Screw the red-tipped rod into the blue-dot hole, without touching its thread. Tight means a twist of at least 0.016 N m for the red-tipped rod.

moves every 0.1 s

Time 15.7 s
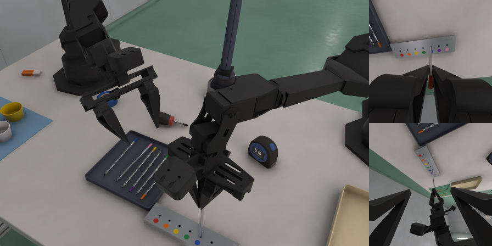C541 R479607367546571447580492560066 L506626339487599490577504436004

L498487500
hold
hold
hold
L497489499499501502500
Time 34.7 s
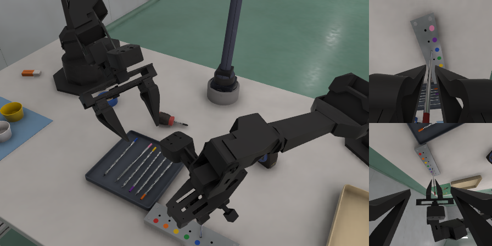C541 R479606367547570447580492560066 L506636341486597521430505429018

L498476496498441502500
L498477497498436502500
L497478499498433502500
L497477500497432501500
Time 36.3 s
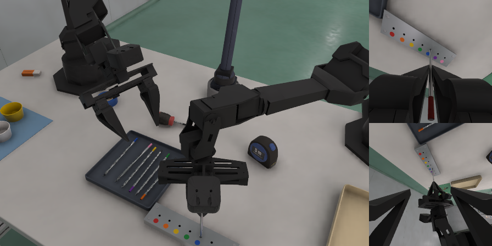C541 R479606367547570446580492560066 L507633339497599483599501488004

L496489500498568507500
L496489500498568507500
L497489500498568507500
L497489500498568506500
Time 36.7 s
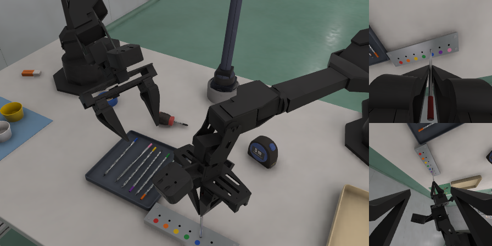C541 R479606367547570446580492560066 L506633339482598492559504420004

L498490500498568506500
L498490500498568506500
L499491500498567505500
L499491500499565505500
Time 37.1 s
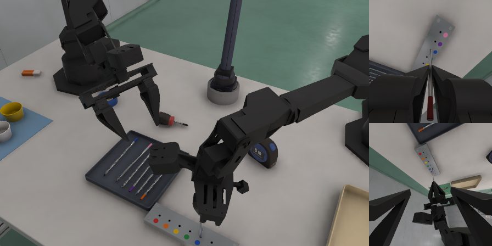C541 R479606367547570446580492560066 L506632340478597507482503402004

L499491499499559504500
L499491499499552504500
L499492498499535503514
L499492497499505503500
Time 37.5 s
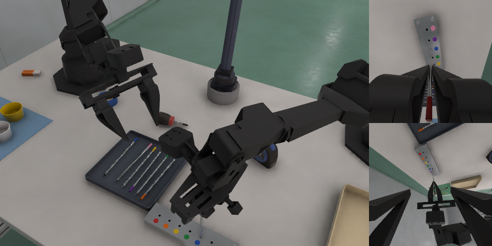C541 R479606367547570446580492560066 L506632341484597519427502431009

L499491497500476501500
L498489497500455501500
L498478496498442502500
L497474497497435502500
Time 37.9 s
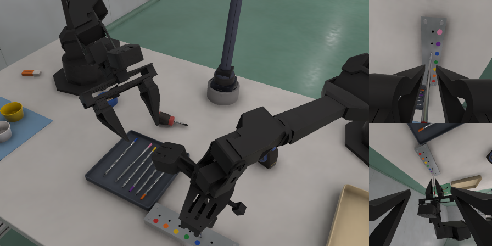C541 R479606367547570446580492560066 L507636340482597515460506408018

L496475499498433502500
L497477500498432501500
L497478500498433501500
L498478499497432501500
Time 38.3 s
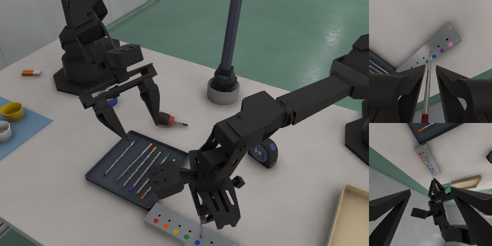C541 R479606367547570446580492560066 L506636339480598499540507408018

L499477498497433501500
L499476498497432500500
L499476498498432500500
L499484498499433499500
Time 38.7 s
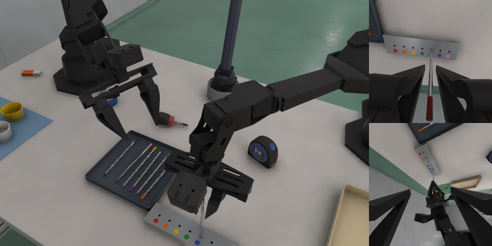C541 R479606367547570446580492560066 L507632339490598485594505466018

L500491499500435498500
L500491499500453499482
L499491499499493500500
L498491499498534502500
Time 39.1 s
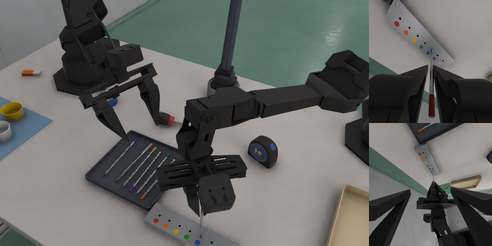C541 R479606367547570446580492560066 L507632339503599484598501521005

L496490499497559505500
L496490500497567506500
L496490500497568507500
L496491500498568507500
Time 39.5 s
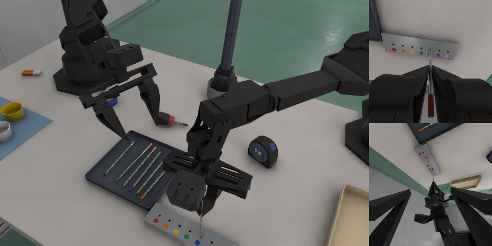C541 R479606367547570446580492560066 L507632339489598486587503450004

L497491501498568506500
L497491501498568506500
L498491501498568505500
L499491500498568505500
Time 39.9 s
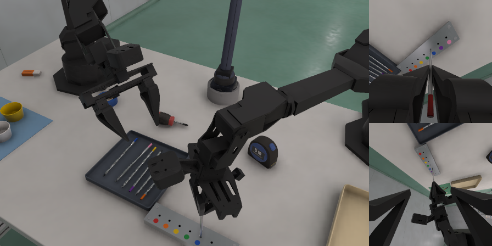C541 R479606367547570446580492560066 L506632340478598498523504403004

L499492500499568505500
L499492500499566504500
L500492499499559504500
L500493499499552504500
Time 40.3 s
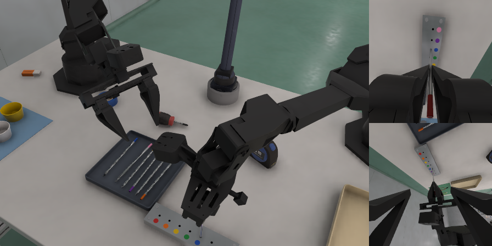C541 R479606367547570446580492560066 L506632341480597515447502415004

L500493498499541503500
L499493498499526503500
hold
hold
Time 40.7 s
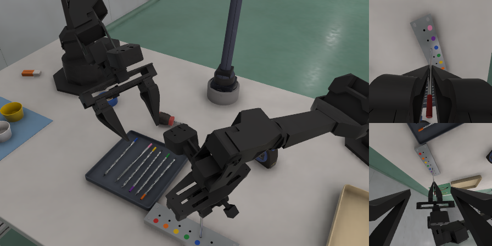C541 R479606367547570446580492560066 L506632341486597521420502440004

L498493497499485502514
L498493497500468501500
L498488496499452501500
L498477496498443502500
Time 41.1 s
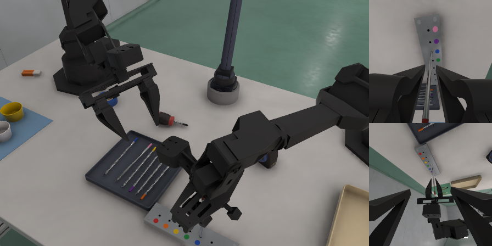C541 R479606367547570446580492560066 L506636340484597519441506420018

L497476497498437502500
L497477499498434501500
L497477500498433501500
L497477500497433501500
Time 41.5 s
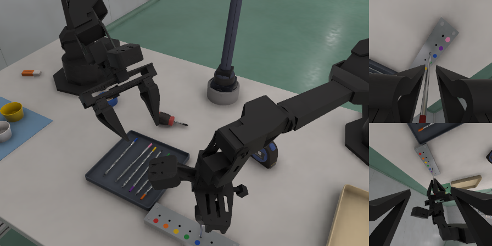C541 R479606367547570446580492560066 L506636339480598504514507401018

L498477499497432501500
L499477498497432501500
L499477498498432501500
L499477498498433500500
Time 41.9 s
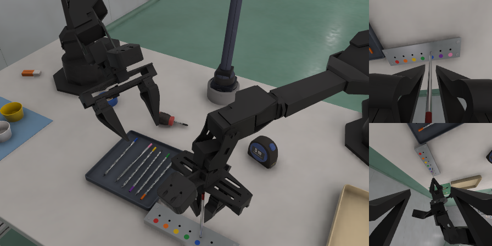C541 R479606367547570446580492560066 L507635339486598489582505442018

L499481498499432499500
L500490499500432498500
L500491499500445498482
L499491499498486500500
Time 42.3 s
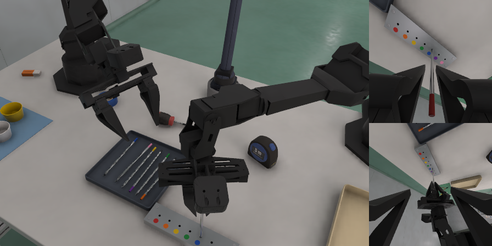C541 R479606367547570446580492560066 L507632339500599484599503517013

L498491499497528502500
L496490499497557504500
L496490500497566506500
L496490500497568506500
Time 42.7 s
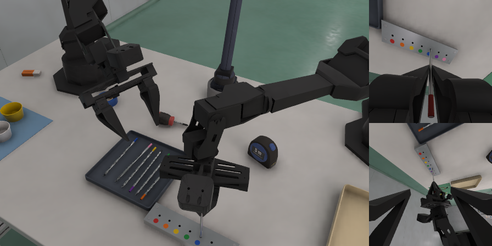C541 R479606367547570446580492560066 L507633339493599484596502471004

L496490500498568507500
L497490501498568506500
L498490501498568506500
L498491501498568506500
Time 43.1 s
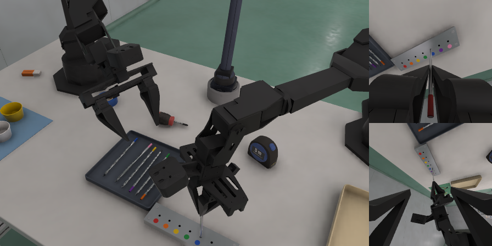C541 R479606367547570446580492560066 L506632340480598494544504410004

L499491501498568505500
L499491500499568504500
L500492500499566504500
L500492499499559504500
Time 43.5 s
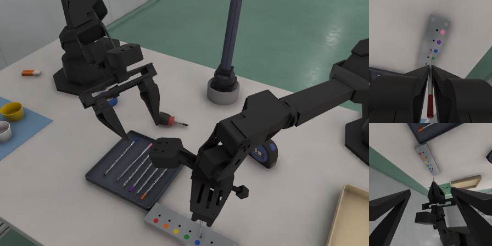C541 R479606367547570446580492560066 L506632340479597511465503406004

L500492499499552504500
L500492498499538503514
L499492497500508502500
L498492496500478501500
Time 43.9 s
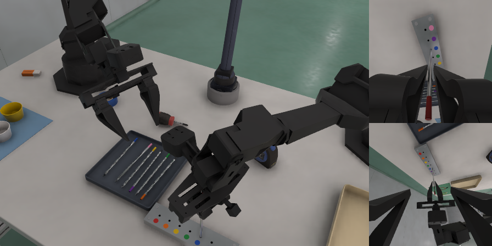C541 R479606367547570446580492560066 L506632341484597520426502433014

L498491496500454500500
L498482496498441501500
L497475497497435502500
L497475500497433502500
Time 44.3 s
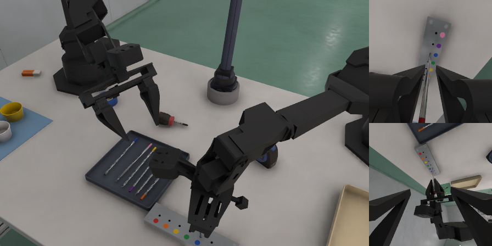C541 R479606367547570446580492560066 L507636339480597511480507402018

L497477500498433502500
L498477500498432501500
L498477499498432501500
L499477498497432500500
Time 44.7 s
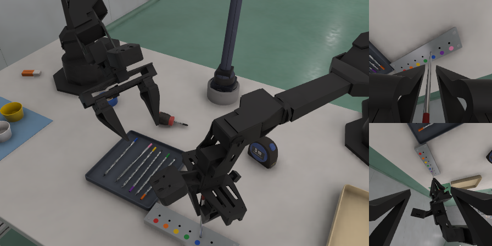C541 R479606367547570446580492560066 L507636339482598495557506418018

L499477498497432500500
L498478498498433500500
L499486498499432499500
L500491499500432498500
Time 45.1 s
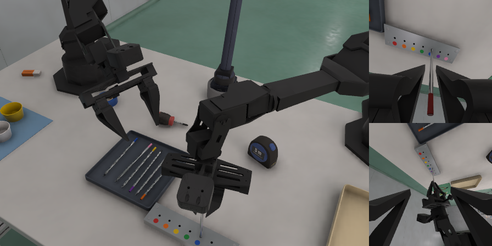C541 R479606367547570446580493560066 L507632339493599484599504485018

L500491499499455499482
L499491500498499500500
L497490499497539503500
L496489500497562505500
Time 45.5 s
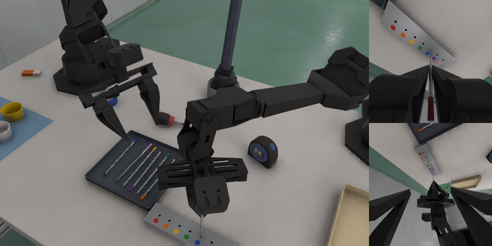C541 R479606367547570446580493560066 L507633339500599483600500505004

L495488500498568507500
L496488501498569507500
L496488501498568506500
L497488501497568506500
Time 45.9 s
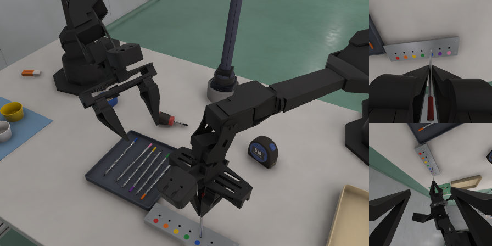C541 R478606367547570446580493560066 L506633339485598489572504430004

L497488501498568506500
L498489501498568506500
L499489501499567506500
L499489500499567505500
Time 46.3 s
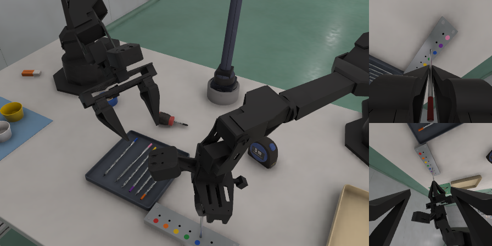C541 R478606367547570446580493560066 L506633340477597504498503400004

L500490500499564504500
L500490499499559504500
L500490499499553504500
L500490498499538504500
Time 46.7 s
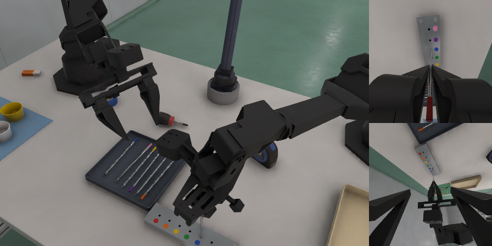C541 R479606367547570446580493560066 L506632341483597518433502426004

L499490498499522503500
L499491497499508503500
hold
hold
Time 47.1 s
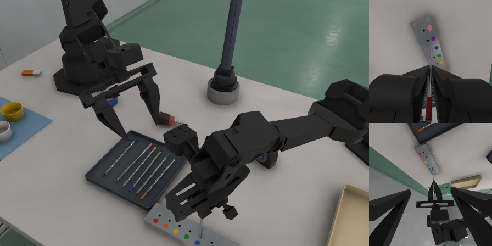C541 R479605367547570446580493560066 L506632341487597521420502440004

L498491497499482502514
L498491497500465501500
L498485496499448501500
L498475496497440502500
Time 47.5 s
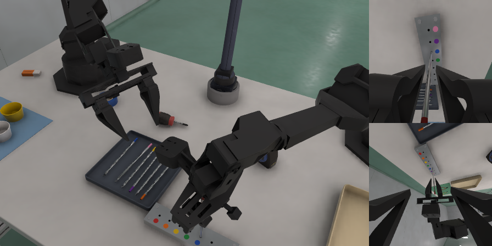C541 R478605367547570446580493560066 L506636340484597519442506418018

L498477497497435502500
L497477499497432502500
L497477500498432502500
L497477500498433501500
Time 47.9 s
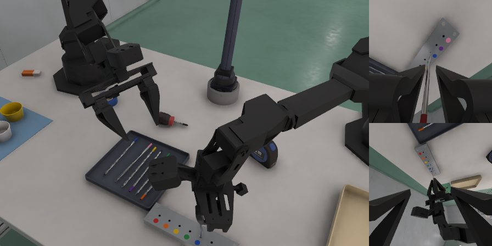C541 R479605367547570446580493560066 L506636339479598503518507402018

L498477499498432501500
L499477498498432500500
L499477498497432500500
L499477498498433500500
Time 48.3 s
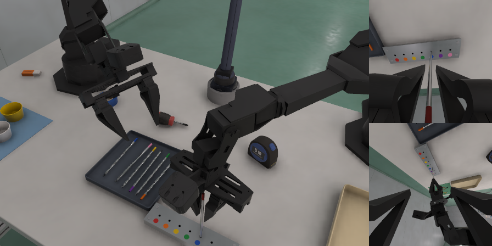C541 R479605367547570446580493560066 L507634339486598488584505446018

L499486498499432499500
L500491499500432498500
L500491499500452499482
L500491499498495500500
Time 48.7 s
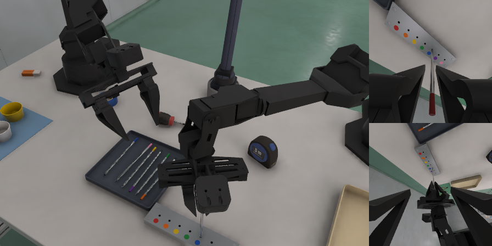C541 R479605367547570446580493560066 L507633339501599484598502519013

L498490499497536502500
L496489499497560504500
L496489499497567506500
L496489500498568507500
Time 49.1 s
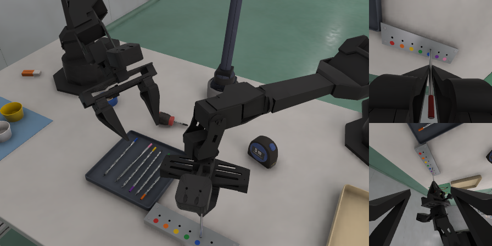C541 R478605367547570446580493560066 L507633339493599484594502467004

L496489500498568507500
L497489500498568506500
L498489500498568506500
L498490500498568506500
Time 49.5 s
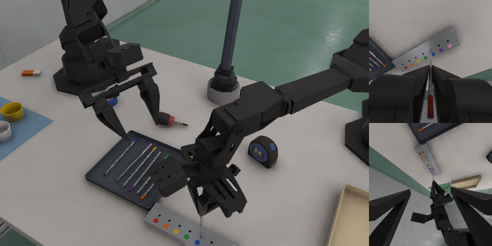C541 R478605367547570446580493560066 L506633340480598495540504408004

L499490500498568506500
L499490500498568505500
L499491500499565504500
L500491499499560504500
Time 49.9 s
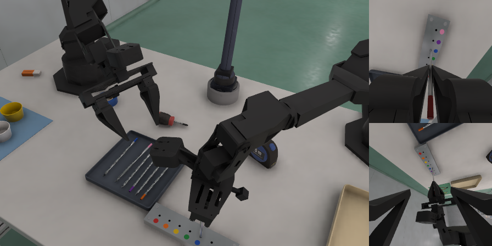C541 R478605367547570446580493560066 L506632340479597511461502408004

L500491499499553504514
L499491498499527503500
L499491497500492502500
L498490497501462501500
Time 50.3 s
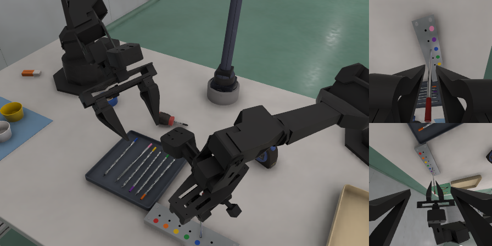C541 R479605367547570446580493560066 L506633341484597520429503429018

L498487497500443501500
L498476497498435501500
L497475498497432501500
L496477500497432501500
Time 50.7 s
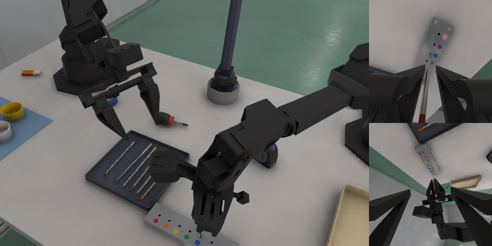C541 R478605367547570446580493560066 L507636339479598508494507400018

L496478500497433501500
L497477499497433501500
L499476498498432501500
L500476498498432501500
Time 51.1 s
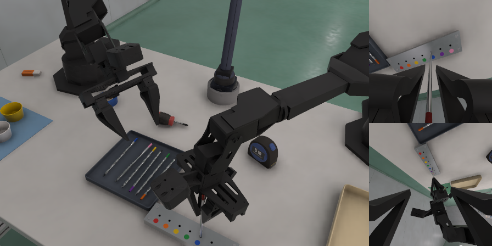C541 R478605367547570446580493560066 L506636339484598492568505427018

L499476498498432501500
L499481498498433499500
L499490499500434498500
L500492499500443498482
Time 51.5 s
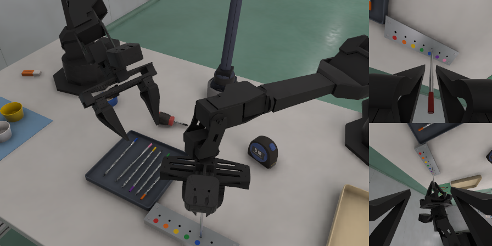C541 R478605367547570446580493560066 L507632339496599484600504499018

L499491499499480500500
L499491499498522502500
L496491499497554504500
L496491499497566506500
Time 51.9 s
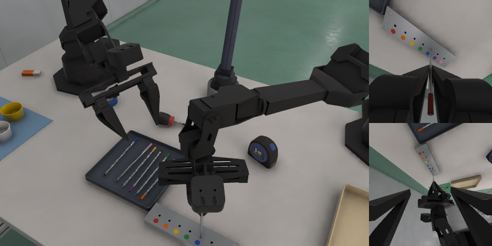C541 R478605367547570446580493560066 L507632339498599484600501495003

L496491500497569506500
L496491500497569506500
L497491500498568506500
L497491500498568506500
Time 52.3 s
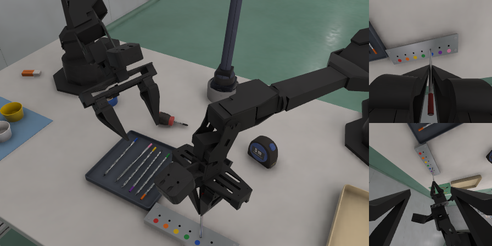C541 R478605367547570446580493560066 L506632339483598490564503423003

L498491500498568506500
L498492500498568505500
L499492500498568505500
L499492500499567504500
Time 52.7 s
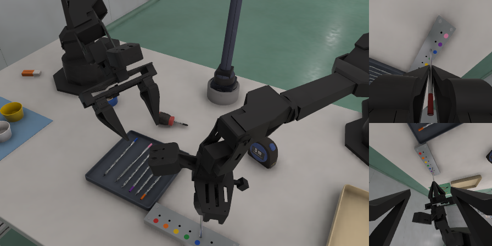C541 R478605367547570446580493560066 L506632340477597505488503401003

L500493500499563504500
L500493499499557504500
L500493499499547503500
L500493498499529503500
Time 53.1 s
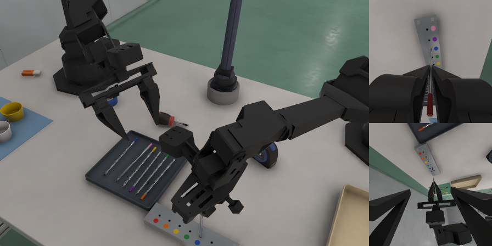C541 R478605367547570446580493560066 L506632341484597519427501431003

hold
L499493498499504502500
hold
hold
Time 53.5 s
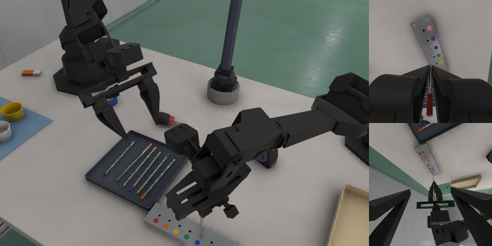C541 R478605367547570446580493560066 L506632341486597521420501440003

hold
L498493497500482501515
L498493497500464501500
L497492496500446500500
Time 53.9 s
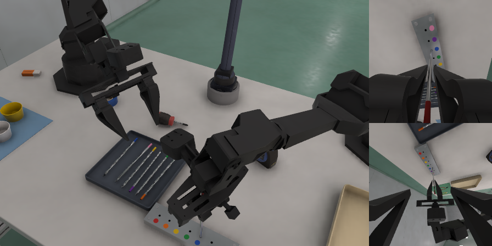C541 R478605367547570446580493560066 L506635341485597521431505428014

L498480496498438502500
L497476498498434502500
L497476499498432502500
L497477500498432501500
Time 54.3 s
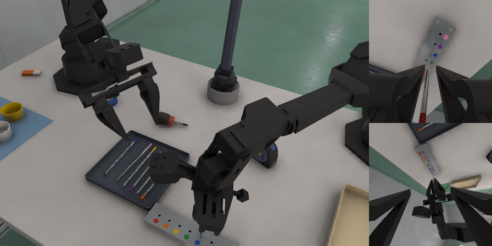C541 R478605367547570446580493560066 L506636339479598507500507400018

L498477499497432501500
L498477499497432500500
L499477498497432501500
L499477498498433500500
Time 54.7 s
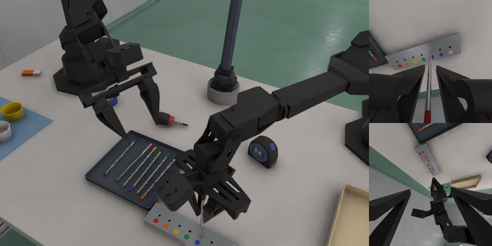C541 R478605367547570446580493560066 L507635339485598491573505432018

L499478498498433500500
L499485498499432499500
L500491499500433498500
L499492499500454499481
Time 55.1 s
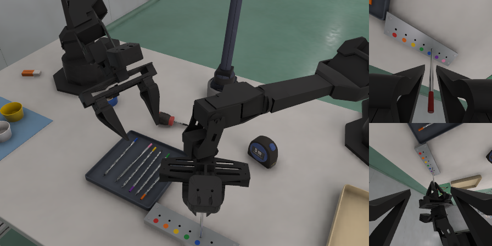C541 R478605367547570446580493560066 L507632339498599483600503505018

L499492499499497500500
L498491499497536502500
L497490499497560504500
L495488500497567507500
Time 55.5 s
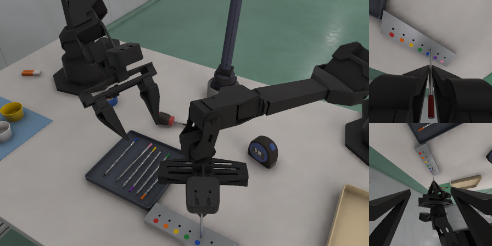C541 R478605367547570446580493560066 L507633339497599484599501487004

L496488500498568507500
L496488500498569507500
L497488501498569507500
L498488501498568506500
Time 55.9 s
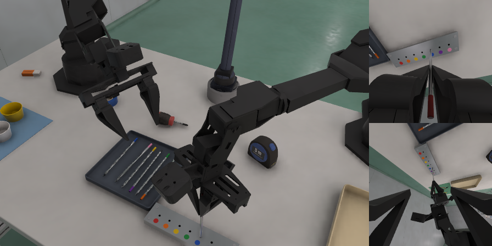C541 R478605367547570446580493560066 L506633339482598492557504418004

L498489501498567506500
L499489500498567506500
L499490500498568505500
L499490500499565505500
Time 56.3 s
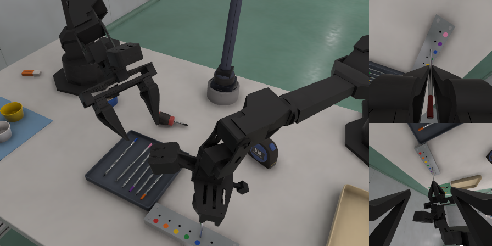C541 R478605367547570446580493560066 L506632340478597507481503402004

L500490499499559504500
L500490499499553504500
L500490498499532503514
L499491497500499502500
